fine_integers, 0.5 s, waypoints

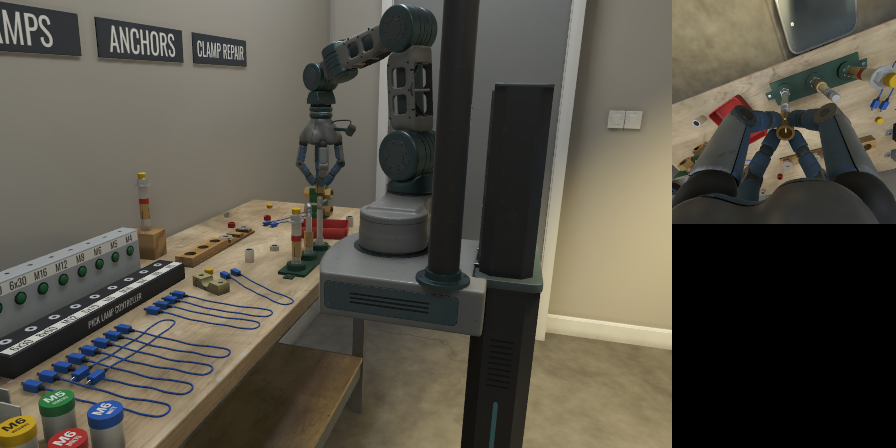R 323 -305 202, 0 0 -100, 90 43 0, 18, tips 0 -17 157, 20 0 157, 0 20 157, -18 0 157. Base. Camera -146 1024 452, 29 -92 -26, -95 -31 1
32264,-30514,20184,16725,26592,-44,1822,0,-1692,15729,1970,0,15674,0,2030,15708,-1778,0,15702,0,0,0

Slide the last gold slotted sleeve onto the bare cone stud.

32283,-30468,14125,16713,26590,-53,374,0,-965,15394,862,0,15140,0,875,15146,-709,0,15200,0,0,0
